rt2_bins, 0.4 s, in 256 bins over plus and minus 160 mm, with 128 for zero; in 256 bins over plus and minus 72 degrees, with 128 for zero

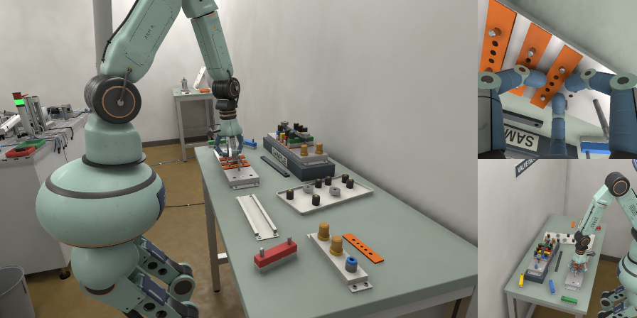R 313 137 29, 1 -3 -100, 1 100 -3, 23, tips 0 -23 133, 15 10 131, -14 10 131. Base. Camera 116 -816 390, 21 91 -35, 97 -24 -4

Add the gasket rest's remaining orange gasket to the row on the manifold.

0 128 128 130 128 128 128 188 128 121 130 136 133 131 121 132 130 128 128 128
